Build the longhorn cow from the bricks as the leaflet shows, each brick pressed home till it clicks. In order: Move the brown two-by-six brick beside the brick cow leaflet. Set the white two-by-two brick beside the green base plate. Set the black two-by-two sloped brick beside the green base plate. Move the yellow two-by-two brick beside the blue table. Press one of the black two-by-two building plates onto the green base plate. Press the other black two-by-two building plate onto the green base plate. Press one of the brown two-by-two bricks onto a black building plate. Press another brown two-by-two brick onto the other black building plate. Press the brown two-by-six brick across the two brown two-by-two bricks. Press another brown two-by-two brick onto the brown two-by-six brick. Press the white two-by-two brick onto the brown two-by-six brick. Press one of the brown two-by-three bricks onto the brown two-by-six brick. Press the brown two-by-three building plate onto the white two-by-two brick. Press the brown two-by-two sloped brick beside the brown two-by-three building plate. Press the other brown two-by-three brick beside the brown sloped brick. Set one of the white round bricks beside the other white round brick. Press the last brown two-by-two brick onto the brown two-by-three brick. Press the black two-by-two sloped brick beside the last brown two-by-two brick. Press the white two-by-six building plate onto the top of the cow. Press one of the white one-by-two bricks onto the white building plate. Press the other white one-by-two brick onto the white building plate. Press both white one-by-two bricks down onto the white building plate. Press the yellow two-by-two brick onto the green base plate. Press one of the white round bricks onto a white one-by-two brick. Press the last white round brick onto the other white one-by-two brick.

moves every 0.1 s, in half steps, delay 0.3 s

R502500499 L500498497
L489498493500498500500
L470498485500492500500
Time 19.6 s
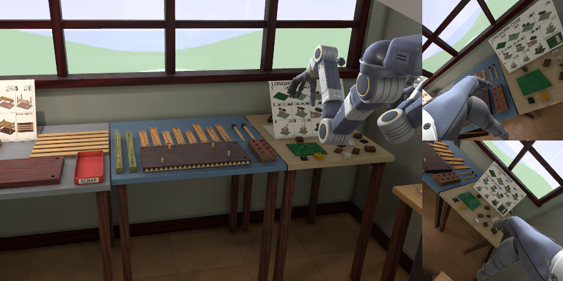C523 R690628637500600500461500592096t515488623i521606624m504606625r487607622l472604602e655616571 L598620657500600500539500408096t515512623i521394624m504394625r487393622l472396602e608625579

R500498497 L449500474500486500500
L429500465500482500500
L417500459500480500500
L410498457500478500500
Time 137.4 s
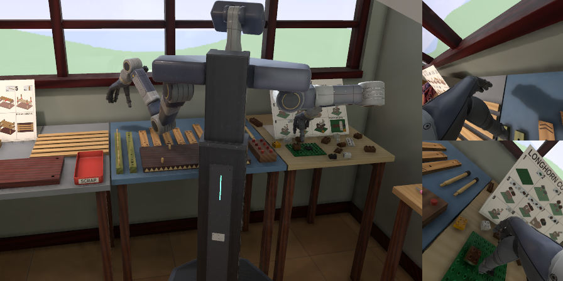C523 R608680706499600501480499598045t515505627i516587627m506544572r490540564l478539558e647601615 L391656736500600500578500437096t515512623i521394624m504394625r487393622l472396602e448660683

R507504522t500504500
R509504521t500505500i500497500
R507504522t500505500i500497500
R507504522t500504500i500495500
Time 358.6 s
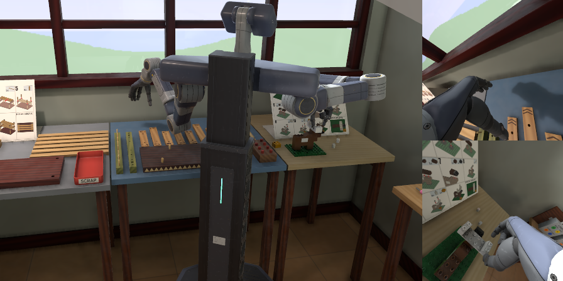C523 R626659693499600498589502545028t514517624i515577625m506543574r490540566l479540559e653597621 L417656746500600500568500427096t515512623i521394624m504394625r487393622l472396602e466660684

R496498508500450500500
R497496510503452500500t500497500i500503500
R497498510501452502500
R497498510501450502500t500497500i500503500e502508470
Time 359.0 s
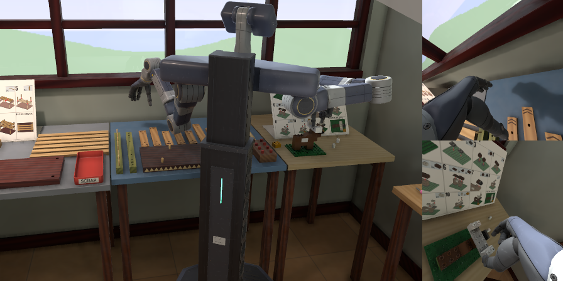C523 R626659696500600498566502575033t515514624i515580625m506543574r490540566l479539560e654596611 L417656745500600500568500427096t515512623i521394624m504394625r487393622l472396602e466660684

R497498510500450500500e503504472
R498498507502450499500t500497500i500502500e501510479
R496498508503450500500
R499498508501452502500t500498500i500502500
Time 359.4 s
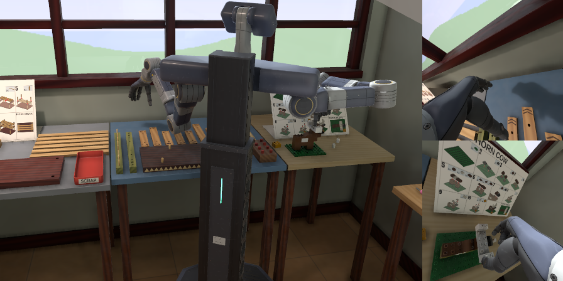C523 R625658699500600499534501594037t515511624i515583625m506543574r490540566l479539560e655598604 L417656746500600500568500427096t515512623i521394624m504394625r487393622l472396602e466660684

R498498507500458500500
R498498507502466499500t500499500i500502500e501516504
R498500504502474499500t500499500
R498500501500482500500
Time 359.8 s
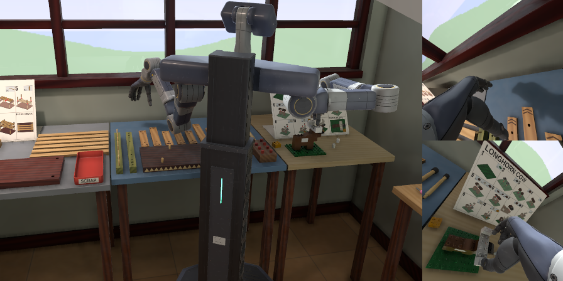C523 R625658701500600499498501600041t515508624i515585625m506543574r490540566l479539560e655602602 L417656745500600500568500427096t515512623i521394624m504394625r487393622l472396602e466660684

hold
R500500497
R500502497
R499504498
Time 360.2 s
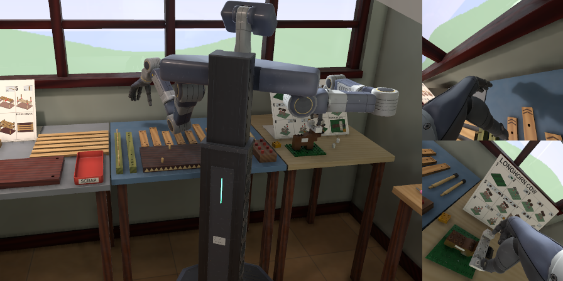C523 R624658702500600499480501598042t515508624i515586625m506543574r490540566l479539560e655605603 L417656746500600500568500427096t515512623i521394624m504394625r487393622l472396602e466660684

R499506498
R499508498
R500508497
R500510497
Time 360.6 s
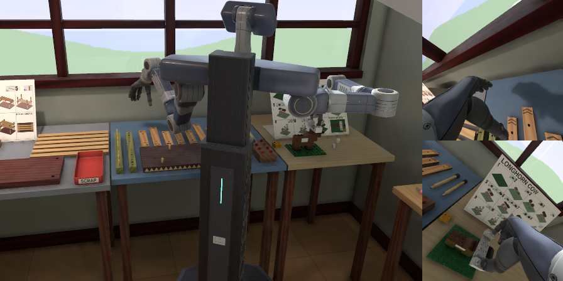C523 R624659702500600499480501598042t515507624i515586625m506543574r490540566l479539560e655605603 L417656745500600500568500427096t515512623i521394624m504394625r487393622l472396602e466660684

R500514497
R502516496
R502516496
Rt501502501
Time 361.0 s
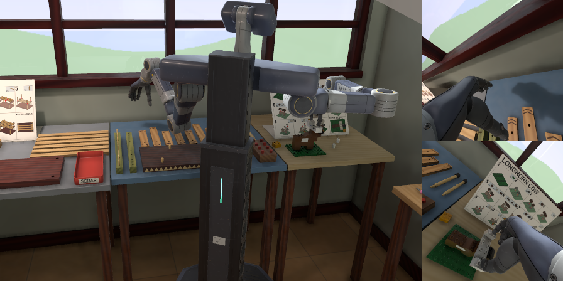C523 R624659702500600500480500598044t514506624i515587625m506543574r490540566l479539560e655606603 L417656745500600500568500427096t515512623i521394624m504394625r487393622l472396602e466660684

hold
Rt502503501
R503518495
Rt502504500
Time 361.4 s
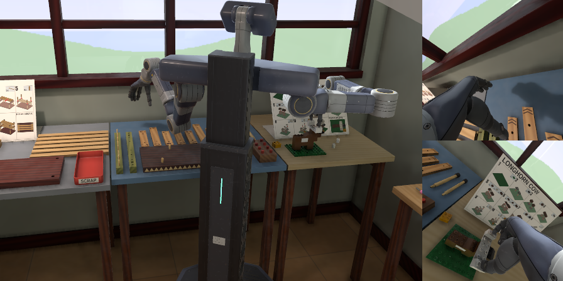C523 R624659702501600499480501598044t514506624i515586625m506543574r490540566l479539560e655606603 L417656745500600500568500427096t515512623i521394624m504394625r487393622l472396602e466660684

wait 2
R502506496t503505500e500496497 Le500502500
R502494496i500499500
R502476496
R499458496501502502500t500502500i500498500
R489456496502508503500t499498500i500499500
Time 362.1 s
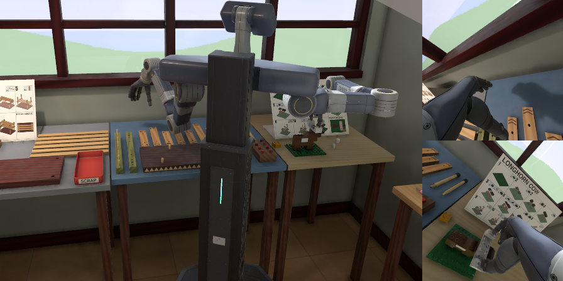C523 R624659702501600499480501598043t515507624i515587625m506543574r490540566l479539560e655604603 L417656746500600500568500427096t515512623i521394624m504394625r487393622l472396602e466660684

R480468501505518506500t498499500
R471492502507528512500t499499500e498488501
R464514503508536517500t499501500i500499500e500494500
R458526502509540518500t500505500i500494500m500500499l500501499
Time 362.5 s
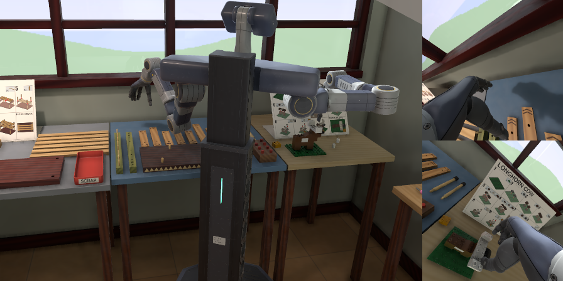C523 R623652702499600500485499599040t516510624i515585625m506543574r490540566l479539560e655601602 L417656745500600500568500427096t515512623i521394624m504394625r487393622l472396602e466660684

R456528502511544520500t500502500i500497500m500501500
R453528502511546520500t500506500i500494500
R451528503511546520500t500499500i500499500m500500501l501500501
R452528504511546520500t500499500i500501500
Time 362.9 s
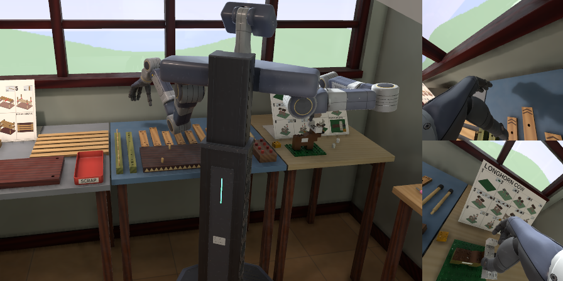C523 R614655703487599509513493599036t515512624i515582625m506543574r490540566l478539559e655602603 L417656746500600500568500427096t515512623i521394624m504394625r487393622l472396602e465661685

R454528503511546520500t500499500i500501500
R454528503511546520500t500501500
R452528504512546518500t500501500e475576558
R451528503512546518500t500505500i500494500m500500499l500500499e466574563
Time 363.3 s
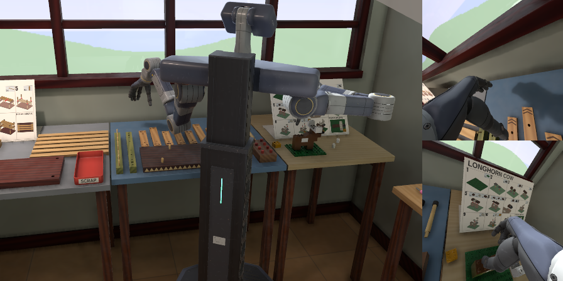C523 R604661705478595523547490587035t515512624i515581625m506544574r490540566l479539560e654617611 L417656746500600500568500427096t515512623i521394624m504394625r487393622l472396602e465661685

R451530503511546520500t500503500i500497500m501500500l500499500e457574565
R454536503511546520500t500506500i500494500m500500499l500500499e449574561
R456544502509544518500t500501500i500501500m500500501l500500501e445570553
R464554500508532514500t500499500i500501500l500500501e452558530
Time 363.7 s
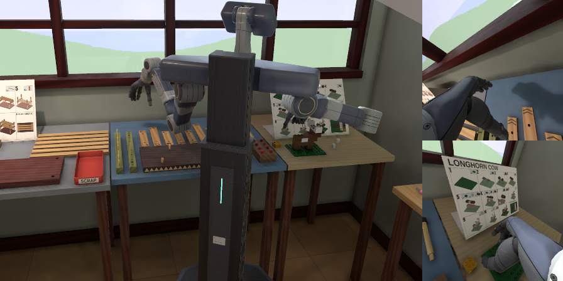C523 R593668706475589539576493565031t515515624i515578625m506543574r490540566l479539559e647634624 L417656746500600500568500427096t515512623i521394624m504394625r487393622l472396602e466660684

R479560499506520508500t500498500l500500501e466544509
R492548499502510503500l500500499
R499532498l500500499
R500516497m500500499
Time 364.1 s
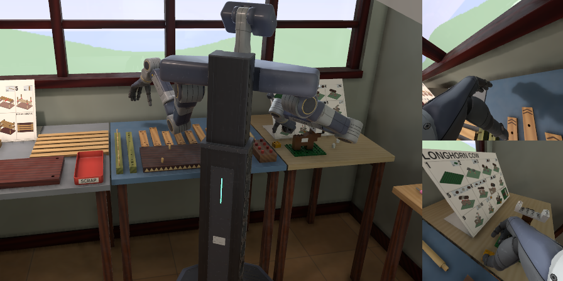C523 R584678708477583552591500541029t515517624i515577625m506543575r490540566l479539560e637647631 L417656746500600500568500427096t515512623i521394624m504394625r487393622l472396602e466660684

R502504499
R502500499500500503500
hold
R500498497500500500500
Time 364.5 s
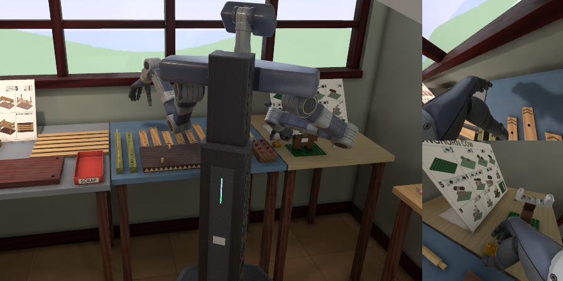C523 R583684708478582553592500538029t515516624i515577625m506543574r490540566l478539559e636649631 L417656746500600500568500427096t515512623i521394624m504394625r487393622l472396602e466660684

hold
hold
R500512497
R500526497502500499500
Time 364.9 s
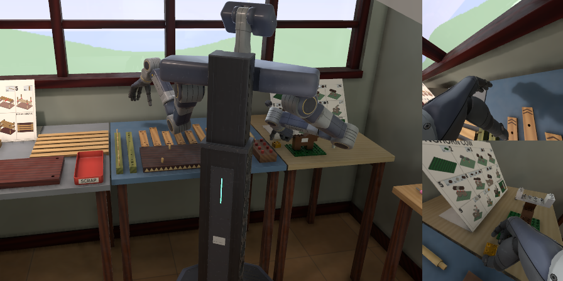C523 R584685708478582553593501538029t515516624i515577625m506543574r490540566l478539559e636649630 L417656746500600500568500427096t515512623i521394624m504394625r487393622l472396602e466660684

R502528499e499504498
R502522499
R500520497
R500518497
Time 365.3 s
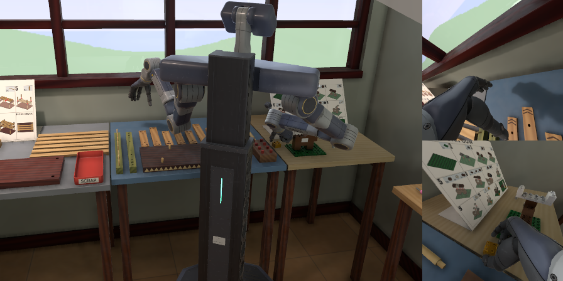C523 R584688708478582553593500538029t515516624i515577625m506543574r490540566l478539559e635650630 L417656746500600500568500427096t515512623i521394624m504394625r487393622l472396602e466661684

hold
hold
R502500499
Rt500509500i500492500
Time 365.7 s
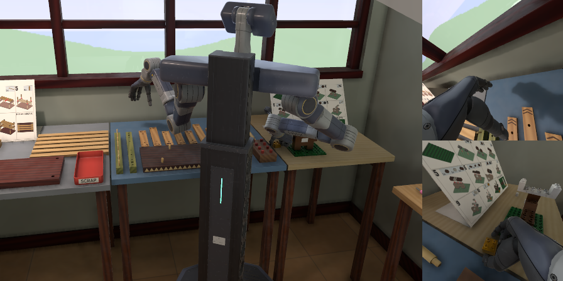C523 R583693708478582553592500538029t515516624i515577625m506543574r490540566l478539559e635651629 L417656746500600500568500427096t515512623i521394624m504394625r487393622l472396602e466661685

Rt500512500i500488500
Rt500512500i500488500
R500498497t500502499i500497499
Rt501509497i502490497m500500499r500501499l500500499
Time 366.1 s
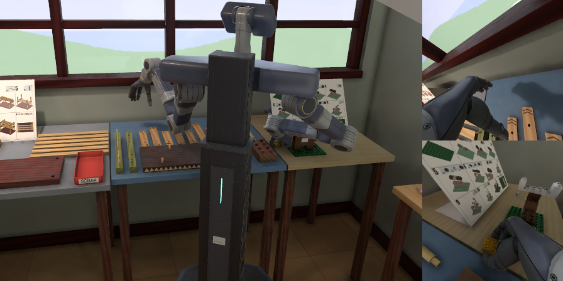C523 R584693708478582553593500538019t515523624i515571626m506543574r490540566l478539559e635651629 L417656746500600500568500427096t515512623i521394624m504394625r487393622l472396602e466661685

Rt502519495i503481494m500500497r500500497l501500497
Rt502523493i503478493
Rm500500497r500500497l501501497
Rt502523493i503477493m500500497r500500497l501501498
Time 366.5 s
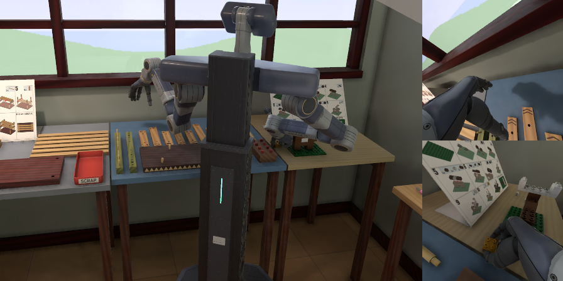C523 R584693708478582553593500538015t515526624i516567625m506543573r490540564l479539558e635651629 L417656746500600500568500427096t515512623i521394624m504394625r487393622l472396602e466661685

Ri503477492m500500497r500500497l500500498
Rm500500497r500500497l500500498
hold
Rm500500497r500501497l500501498
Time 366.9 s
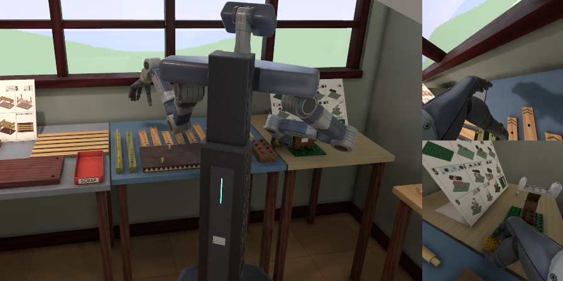C523 R584693708478582553593500538014t515526624i515567625m506543569r490540561l479540555e635651629 L417656746500600500568500427096t515512623i521394624m504394625r487393622l472396602e466661685

R500490497
R501474494m500500497l500501498
R500464484m500501498r499501499e507488502
R504464466500502500500e509490493
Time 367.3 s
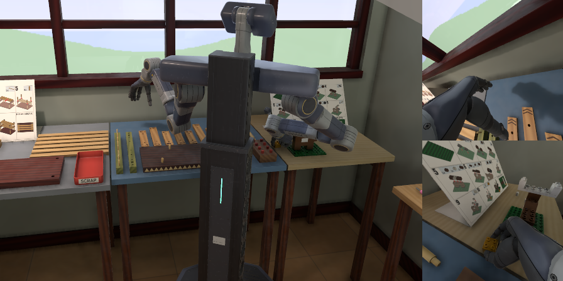C523 R584692708478582553593500538014t515526624i515567625m506544565r491541557l479541552e635651629 L417656746500600500568500427096t515512623i521394624m504394625r487393622l472396602e466661685

R506462447500504500500e512494483
R507456428500504500500m500501499r500502499l500501499e516494475
R515456419500506500500e523488464
R530460415500506500500
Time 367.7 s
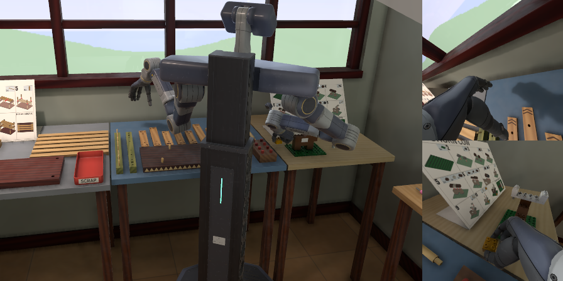C523 R584684701479582553593500537014t515526624i515567625m506544563r490541557l478541551e637650627 L417656746500600500568500427096t515512623i521394624m504394625r487393622l472396602e466661684

R549470417500506500500
R567482424500506500500e547442399
R579492432500506500500e547418382
R585498443500506500500e534402369
